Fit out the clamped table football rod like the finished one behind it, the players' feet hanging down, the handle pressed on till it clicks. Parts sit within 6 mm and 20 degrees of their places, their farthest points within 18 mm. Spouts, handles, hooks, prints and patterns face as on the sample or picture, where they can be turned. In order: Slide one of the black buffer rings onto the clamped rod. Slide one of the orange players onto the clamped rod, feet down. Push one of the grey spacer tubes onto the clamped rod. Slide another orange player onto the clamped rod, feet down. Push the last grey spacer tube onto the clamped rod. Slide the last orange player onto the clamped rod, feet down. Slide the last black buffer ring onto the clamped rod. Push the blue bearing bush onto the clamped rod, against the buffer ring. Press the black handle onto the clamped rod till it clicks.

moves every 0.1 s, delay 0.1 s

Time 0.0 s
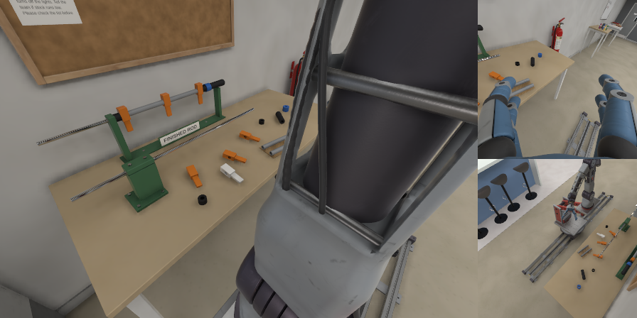C539 R585560384517539590597479491126t518426647i518574647m482574647r482426647e524470281 E453539

hold
B500498499
B500493497
B500485494
B500477491
B500469488
B501462485
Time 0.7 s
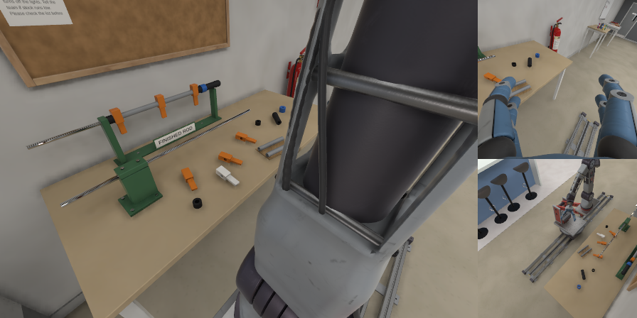C539 R585560384517539590597479491126t518426647i518574647m482574647r482426647e524470281 E453539

B502455483
B502448480
B502442478
B504437476
B506433474
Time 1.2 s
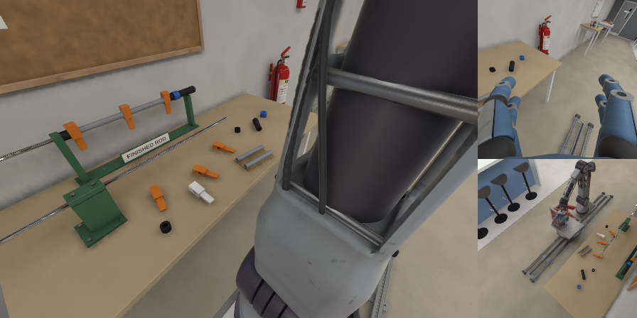C539 R585560384517539590597479491126t518426647i518574647m482574647r482426647e524470281 E453539

B507430472
B508427471
B510424471
B512423471
B514423470
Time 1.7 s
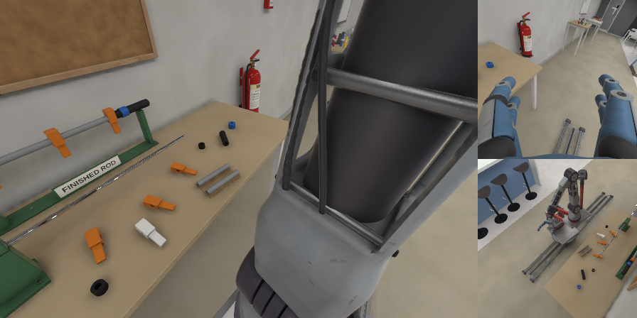C539 R585560384517539591597479491126t518426647i518574647m482574647r482426647e527470285 E453539

B515424470
B516425470
B518427471
B519431472
B519435474
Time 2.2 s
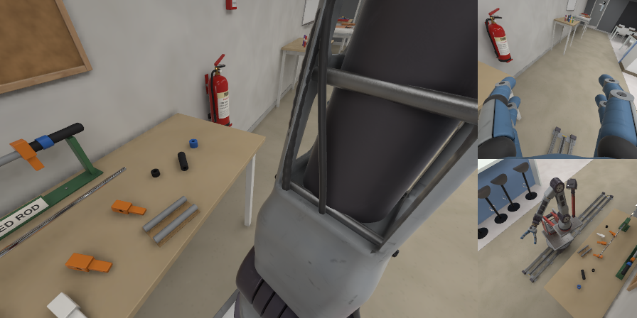C539 R585560384517539590597479491126t518426647i518574647m482574647r482426647e526470285 E453539

B518440476
B518445478
B517451480
B516457482
B513464485
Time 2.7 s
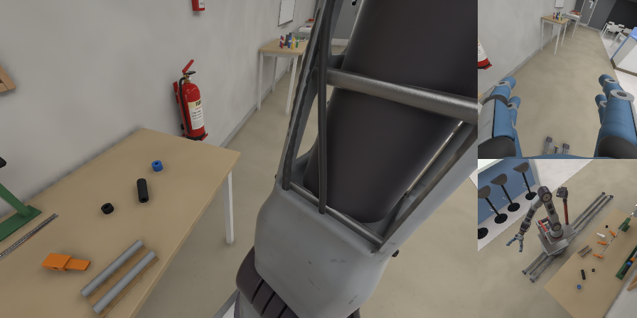C539 R585560384517539590597479491126t518426647i518574647m482574647r482426647e524470281 E453539

B511471488
B509478491
B507485493
hold
hold
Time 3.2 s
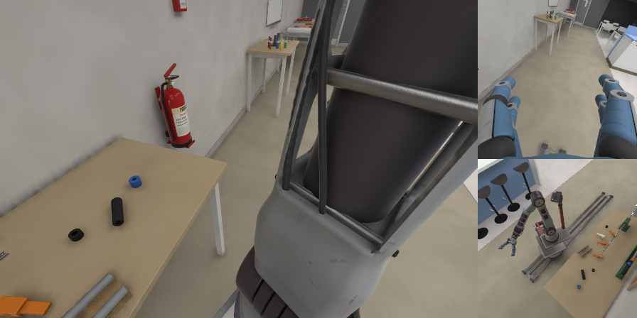C539 R585560384517539590597479491126t518426647i518574647m482574647r482426647e524470281 E453539

hold
hold
hold
E503500
E519501
E546503
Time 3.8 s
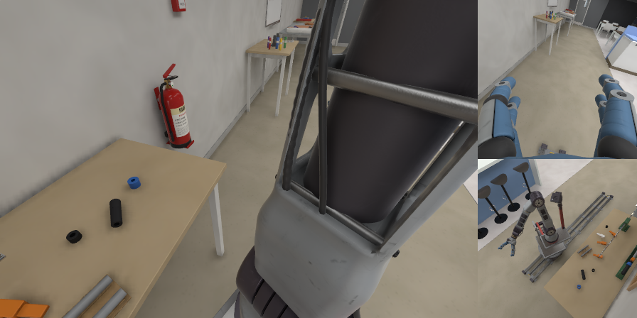C539 R585560384517539590597479490126t518426647i518574647m482574647r482426647e524470281 E453539

E580505
E613507
E640509
E657510
E663510
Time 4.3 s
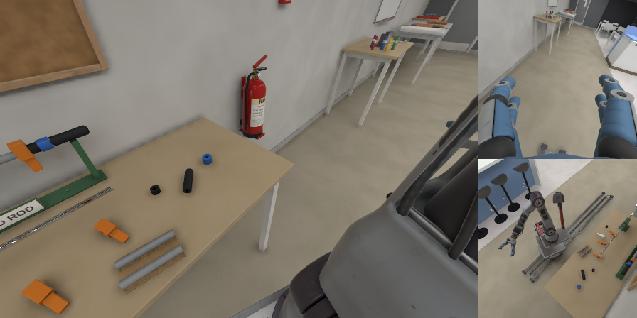C541 R646560328557539572582479447126t518426647i518574647m482574647r482426647e545469264 E480541

E658509
E642508
E617507
E583505
hold
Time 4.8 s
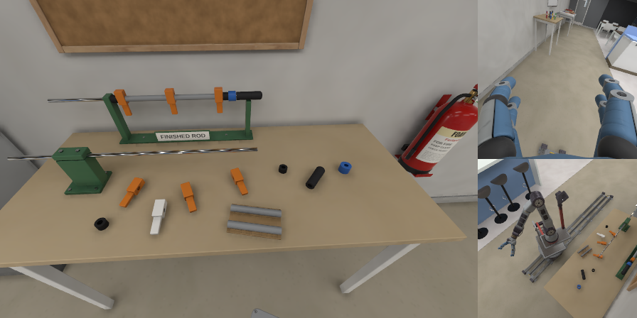C543 R675559212590539520529479407126t518426647i518574647m482574647r482426647e557468228 E520543

hold
hold
hold
hold
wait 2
R499501503501499501500t500503500i500498500m500498500r500502500
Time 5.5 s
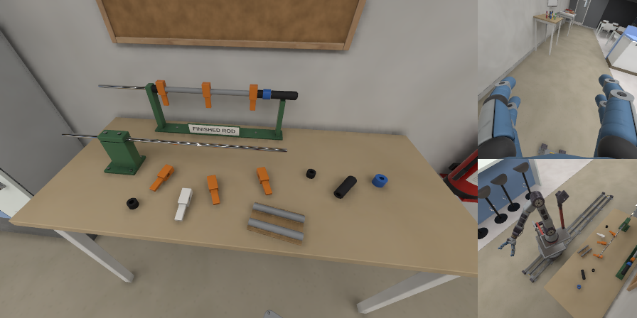C544 R670559184592539504514479403126t518426647i518574647m482574647r482426647e555468218 E530544

R497502509502498501500t500506500i500494500m500494500r500506500
R495504519503496502500t500509500i500491500m500491500r500509500
R493506530504493504500t500510500i500490500m500490500r500510500
R492508542505490506500t500509500i500489500m500489500r500511500
R490509550506488508500t500507500i500489500m500489500r500511500
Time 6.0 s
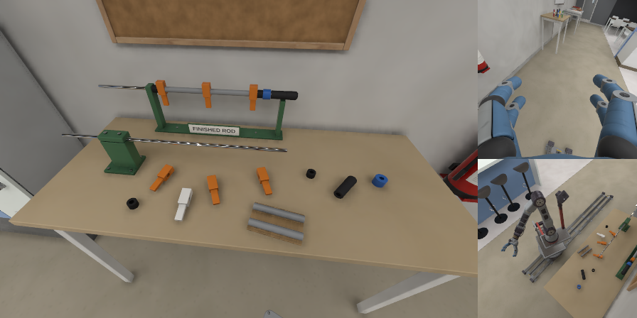C544 R667560193590542513521484404110t518437647i518563647m482563647r482437647e554468220 E530544

R489511555506487509500t500505500i500489500m500489500r500511500
R488511556506486509500t500505500i500489500m500489500r500511500
R487512557505485510500t500506500i500489500m500489500r500511500
R486511556504485511500t500507500i500489500m500489500r500511500
R484511555503485512500t500508500i500489500m500489500r500511500
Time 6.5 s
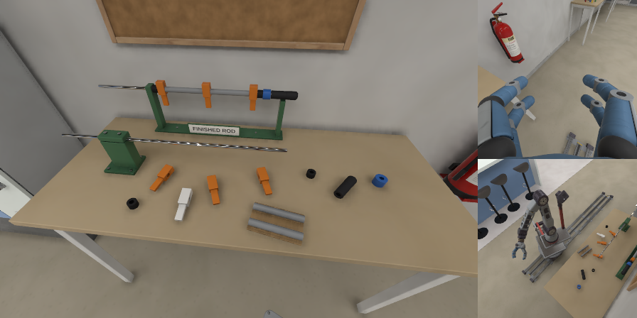C544 R661566221577553536544498410084t518447647i518547647m482547647r482453647e549468223 E530544

R483511555503484512500t500509500i500489500m500489500r500511500
R482511555501484512500t500509500i500488500m500488500r500512500
R482511555500483513500t500509500i500488500m500488500r500512500
R480511555498483513500t500509500i500488500m500488500r500512500
R479512554497483513500t500509500i500494500m500494500r500506500
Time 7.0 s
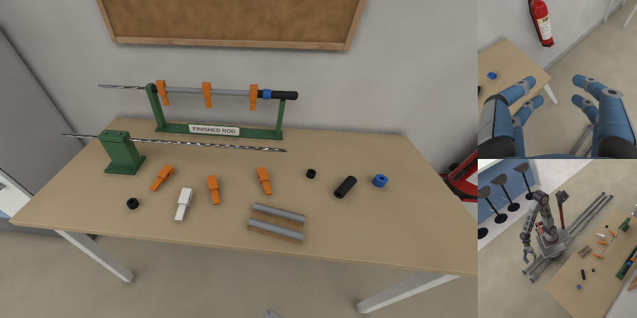C544 R651572249552566554565511425054t518460647i518530647m482530647r482470647e548468223 E530544

R477511553496483511500t500510500i500494500m500494500r500506500
R476511553495483511500t500511500
R474511553493483510500t500505499i500498499m500498499r500502499
R473512552492483509500t500511496i500483494m500483494r500517494
R471511551491483507500t500502500i500499500m500499500r500501500
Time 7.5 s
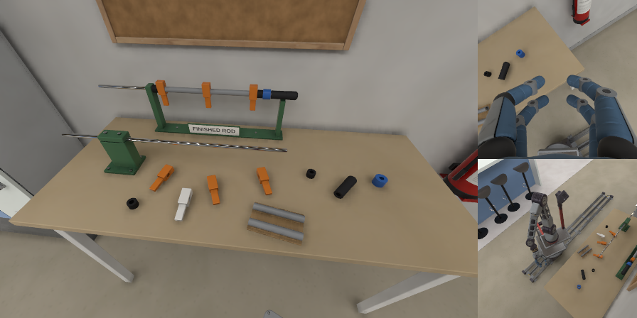C544 R638578276522579557581518445033t518473647i518523647m482522647r482478647e553468223 E530544

R469512550490484507500t500502500i500497500m500497500r500503500
R467511549490484505500t500499502i500508503m500508503r500492503
R466512548490484504500i500505501m500505501r500495501
R464512547490484502500
R462512546490484501500
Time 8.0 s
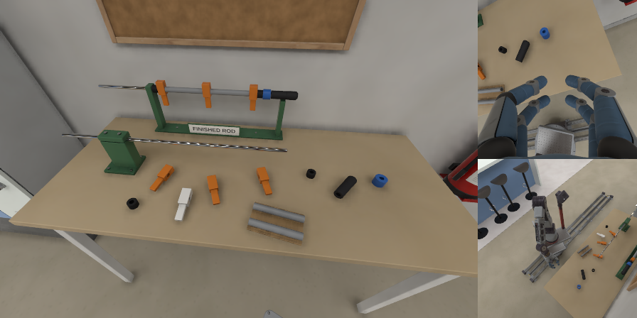C544 R621584300500589545592517466029t518477647i518521647m482521647r482479647e560468229 E530544

R460511544491485500500
R459511543492485499500
R457512541493486498500
R455512539493486497500
R453512537494486497500
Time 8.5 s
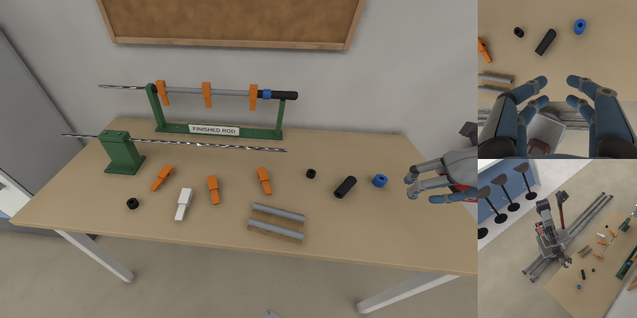C544 R601591321492595529599511488030t518477647i518523647m482523647r482478647e564470241 E530544

R452511536495486497500
R451511533496486497500
R449511531497486497500
R448511529498487497500
R447511527499487498500
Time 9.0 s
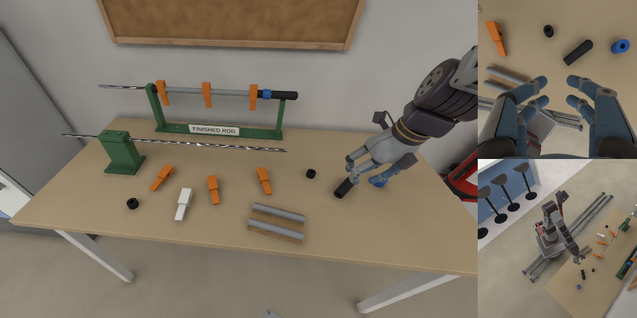C544 R576596338493598519599505512030t518477647i518523647m482523647r482478647e560473255 E530544

R447511525499487499500
R446511522499486500500
R444511520500486501500
R443510518500487501500
R443510516500487501500
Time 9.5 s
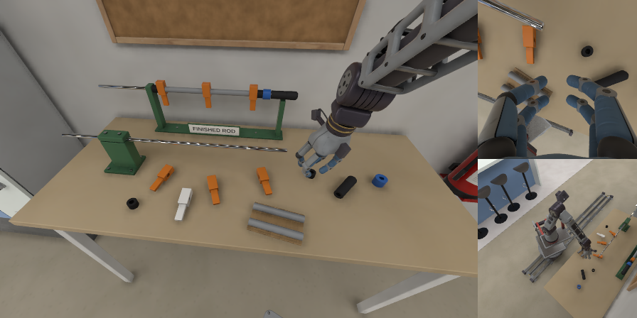C544 R551601348491598515595503532030t518477647i518523647m482523647r482478647e552478267 E530544

R442510514500487501500
R442510511500487501500
R441510509501488501500
R441509507501488501500
R441509505501488500500
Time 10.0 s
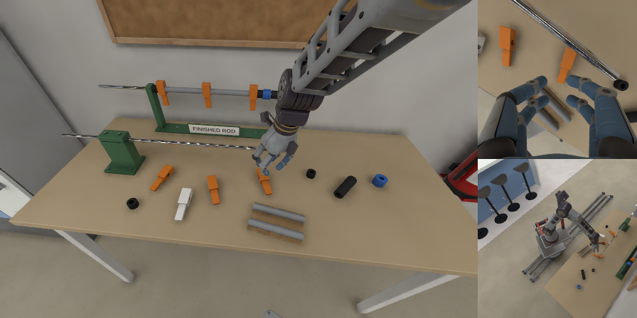C544 R519607355487598513584504554030t518477647i518523647m482523647r482478647e541483276 E530544

R441508504501488500500
R441508502501489501500
R440509499501489501500
R440508497501489501500
R440508496502489501500
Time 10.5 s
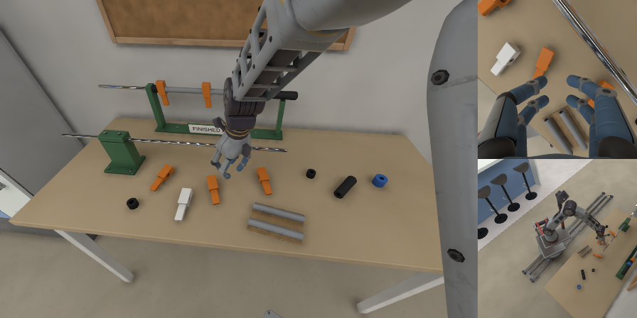C544 R489611356485598511572503569030t518477647i518523647m482523647r482478647e527488281 E530544

R441508494502489502500
R441508492502489502500
R442508491501490502500
R442508490501490501500
R442508488502490502500
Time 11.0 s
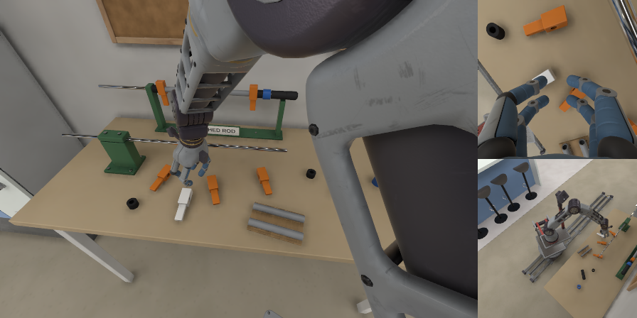C544 R460615352481598511558503581030t518477647i518523647m482523647r482478647e513495283 E530544

R442508486502490502500
R443508485502490502500
R444509484502491502500
R446509483502491502500
R454509485502493502500
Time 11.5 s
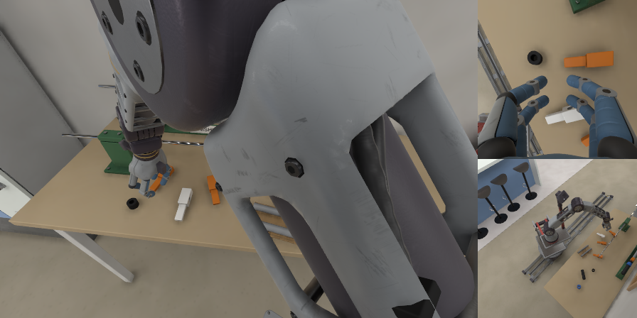C544 R434619346477597510545501589030t518477647i518523647m482523647r482478647e498502282 E530544

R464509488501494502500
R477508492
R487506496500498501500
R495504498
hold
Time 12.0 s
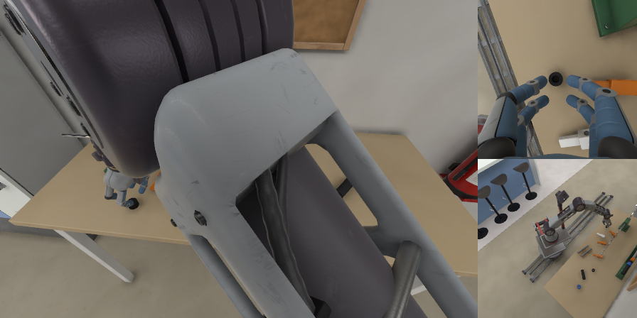C544 R417623340475596510537500593030t518477647i518523647m482523647r482478647e489508280 E530544

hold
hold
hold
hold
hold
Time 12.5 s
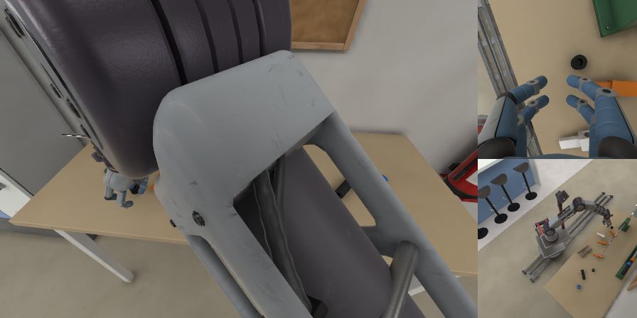C544 R417624340474596510536500593030t518477647i518523647m482523647r482478647e489509280 E530544

hold
hold
R498500507
R495500515500501500500
R492500525500502500500
R491500529500503500500
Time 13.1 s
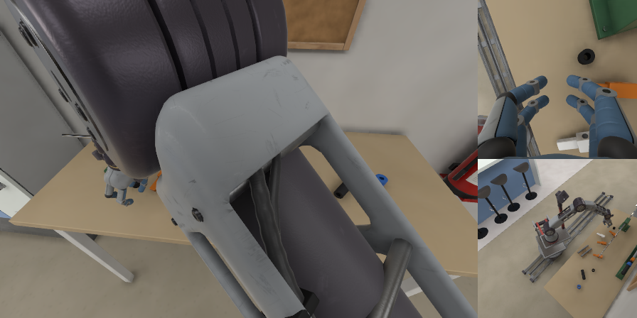C544 R416624343474596510537500593030t518477647i518523647m482523647r482478647e489510282 E530544

R493500528500503500500
R495500521
R497500512
hold
hold
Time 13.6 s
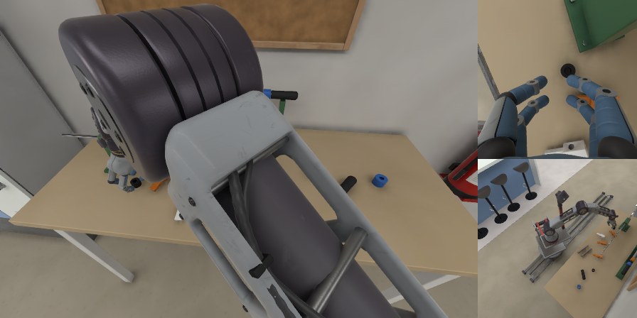C544 R413624354475596510540501592030t518477647i518523647m482523647r482478647e487518288 E530544

hold
R498500506500501500500
R497500512
R496501516500501500500
R496500515501501500500
R497500511
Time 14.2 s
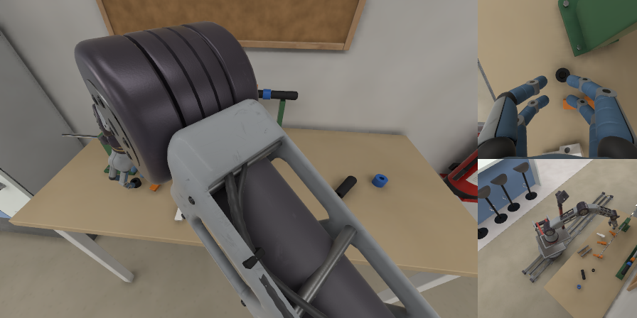C544 R412624358475596511541501591030t518477647i518523647m482523647r482477647e486521290 E530544

R499499505500501500500
hold
hold
R497511501
R495521502
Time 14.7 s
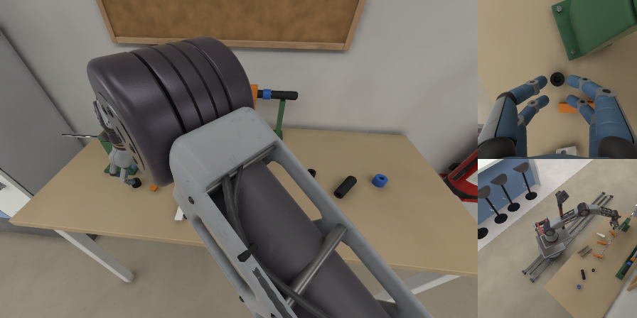C544 R411624361475596511542500591030t518477647i518523647m482523647r482477647e485524291 E530544

R494525502
R495519502
R496515502
R497512502
R498509501
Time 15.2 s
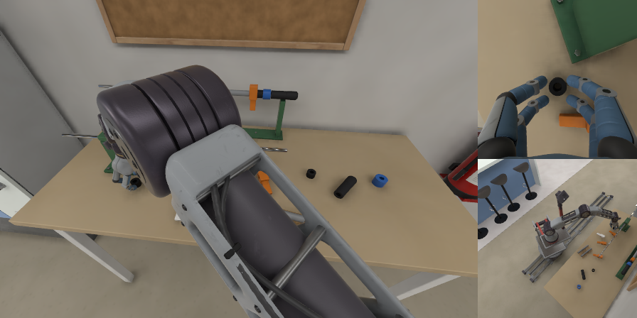C544 R409633362475596511542500591030t518477647i518523647m482523647r482477647e483531293 E530544

R498507501
hold
hold
hold
hold
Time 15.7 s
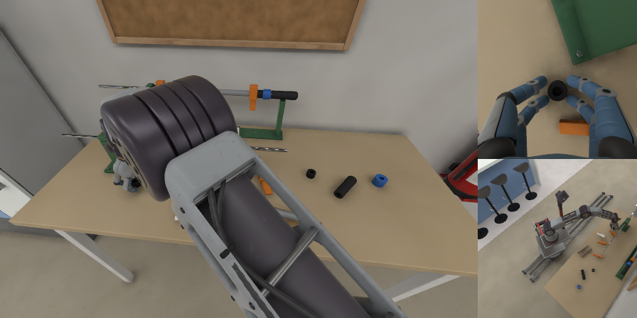C544 R408636362475596511542500591030t518477647i518523647m482523647r482478647e482533294 E530544

Rt500502500i500498500m500498500r500502500
Rt500505500i500495500m500495500r500505500
Rt500505500i500495500m500495500r500505500
Rt500505500i500495500m500495500r500505500
Rt500505500i500495500m500495500r500505500
Rt500505500i500495500m500495500r500505500
Rt500505500i500495500m500495500r500505500
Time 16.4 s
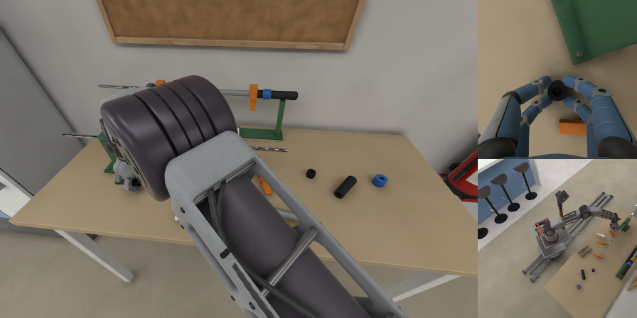C544 R408636362475596511542500591015t518485647i518516647m482516647r482484647e482533294 E530544

Rt500505500i500495500m500495500r500505500
Rt500502499i500496499m500497499r500503499
Rt500507497i500489496m500490496r500510496
Rt500511494i500483492m500483492r500516492
Rt500512494i500481491m500482491r500518491
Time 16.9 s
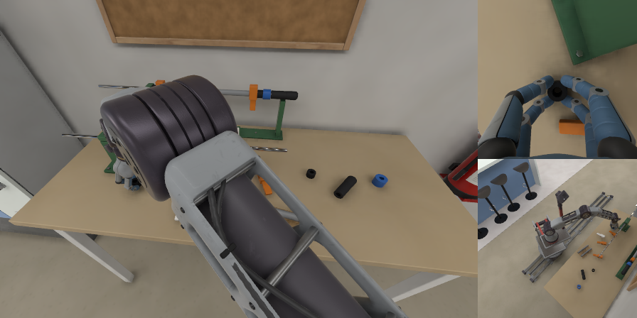C544 R408636362475596511542500591009t519488647i518513647m482513647r482487647e482533294 E530544

R500499500i500483492m500483492
R501496500t499509496i500486493
R503491499500500501500r500515493
R511483498499501503500
R522478497497503507500
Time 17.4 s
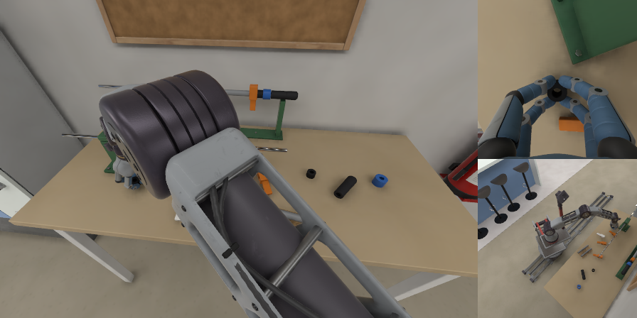C544 R409634362474596511542501591004t519490645i518510645m482510646r482490645e482532293 E530544

R538476497496505510500
R549478496494505513500
R557480496494506515500
R559484496493507516500
R560486495493507516500
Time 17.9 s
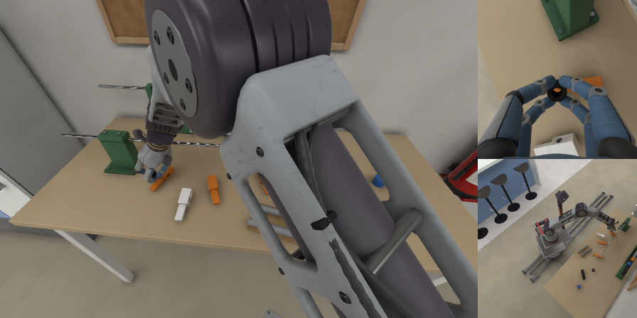C544 R427624360458591507547515587004t519491645i518510645m482510646r482490645e499513293 E530544

R560489496492507517500
R560491496492507518500
R560492497492507518500
R559493497492507518500
R559494498492507518500
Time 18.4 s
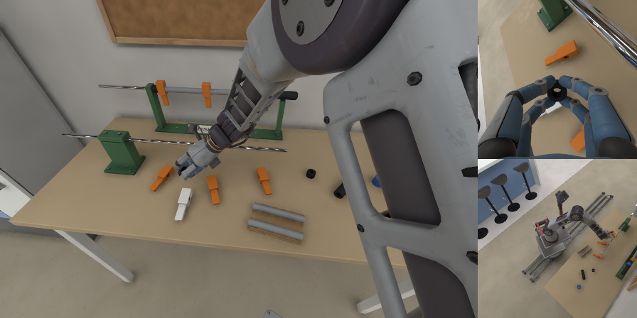C544 R459617358432573503550543576004t519491645i518510645m482510646r482490645e521502295 E530544

R558495498492508518500
R558496497492508518500
R557497497492507518500
R558498498493507518500
R558498498493507518500
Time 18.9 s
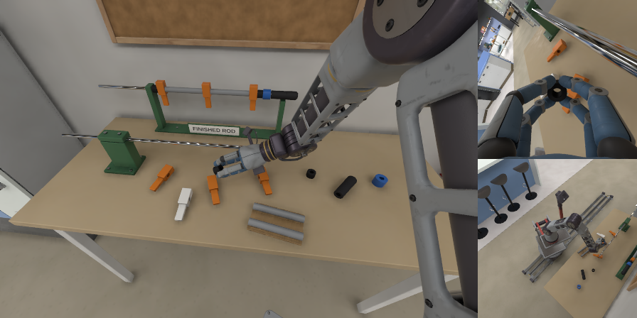C544 R488614357413549505542567562004t519491645i518510645m482510646r482490645e543503301 E530544

R559498498492508518500
R560499499492507518500
R561499499492507517500
R561499500493507517500i501486494m501485492r501515493
R560499501493507517500
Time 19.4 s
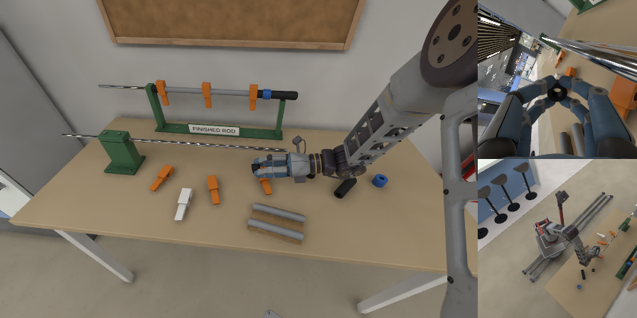C544 R518612356403523513526584547004t519491645i518510645m482510646r482490645e567512307 E530544

R559500503493507516500t498508497i501486494m501485492r501516493
R557499504494506515500i501486494m501485492r501516493
R548499507495505513500i501487495m501485493r501516493
R538499509496504510500i501487495m501485493r501515493
R522498510497503507500i501486494m501485493r501515493
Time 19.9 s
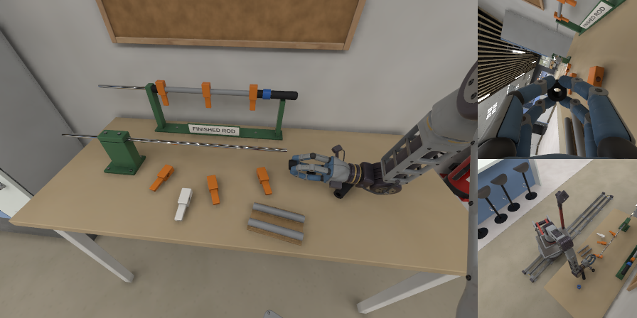C544 R545611359403499522508593536004t519490645i518510645m482510645r482490645e588524308 E530544

R511497509498502504500i501486494m501485493r501515493
R502498506499501502500i501486494m501485493r501515493
R500499502i501486494m501485493r501515493
Ri501486494m501485493r501515493
Ri502486494m501485493r501515493
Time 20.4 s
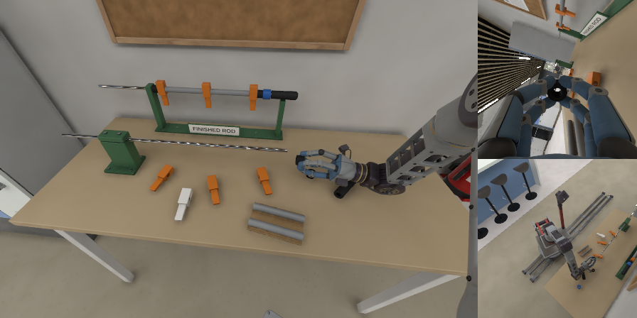C544 R549610362403495525504594534004t519490645i518510645m482510645r482490645e592528309 E530544

Ri502486494m502485493r502515493
R500499502i502486494m502485493r502515493
R499498506i502486494m502485493r502515493
R499496510i502486494m502485493r502515493
R498496513i502486494m502485493r502515493
R498495514i502486494m502485493r502515493
R496496513i502486494m502485493r502515493
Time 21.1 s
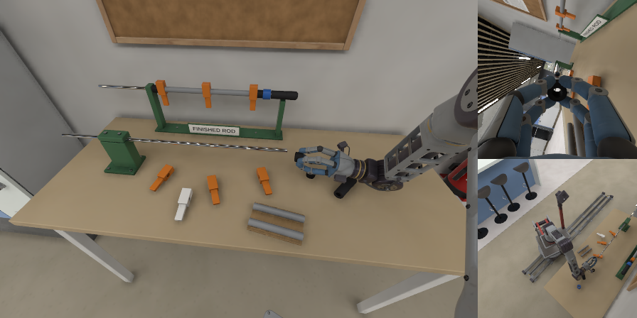C544 R549609365403495525504594534004t519490645i518510645m482510645r482490645e591528309 E530544

R496496510i502486494m502485493r502515493
R495498507i502486494m502485493r502515493
R494499505i502486494m502485493r502515493
R494499502500501500500i502486494m502485493r502515493
R494500501i502486494m502485493r502515493
